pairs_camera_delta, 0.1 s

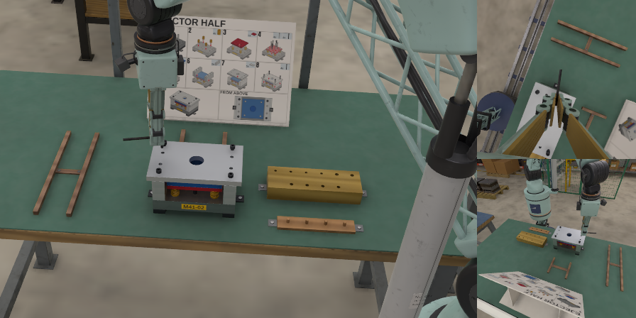R -195 -56 1473, -7 79 61, -21 -61 76, 5. Base. Camera 1069, 5 -78 -63

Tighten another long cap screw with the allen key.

position x=+2 y=-19 z=+23 rotation rx=+0.6 ry=-2.6 rz=-1.0 grip=-5 | base forward=+0 left=+0 turn_left=+0.0
